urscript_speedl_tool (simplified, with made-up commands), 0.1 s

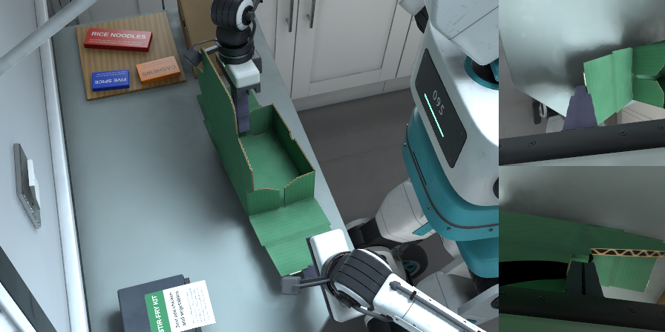R -14 972 818, 6 98 -17, -34 18 92, 2. L 108 972 487, -16 87 47, -29 -50 82, 0. Base. Camera 1931, 0 81 59, 100 0 0

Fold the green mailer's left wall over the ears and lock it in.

right: speedl(in_tool([0.005, -0.011, 0.000, -0.44, -0.01, 0.01]), a=5)
right: rq_move(255)
left: speedl(in_tool([0.010, 0.114, -0.015, 0.02, 0.00, 0.03]), a=5)
left: rq_move(175)
set_base([0.000, 0.000, 0.00])
